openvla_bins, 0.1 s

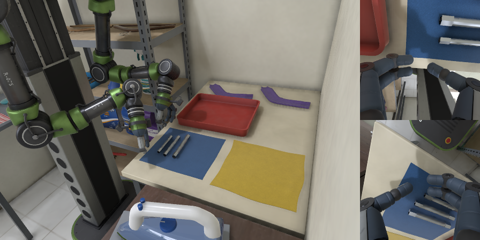R -136 118 941, 14 86 48, -12 -47 87, 22, tips 0 -20 129, 12 19 131, -12 19 131. L -56 18 1066, 9 86 50, -45 48 -75, 22, tips 0 20 129, 12 -19 130, -12 -19 131. Base. Camera 592, -11 -84 -53

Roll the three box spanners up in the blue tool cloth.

128 132 131 128 131 130 45 128 128 128 128 128 128 128 128 128 128 133 131 128 128 128 46 128 128 128 128 128 128 128 128 128 128 128 128
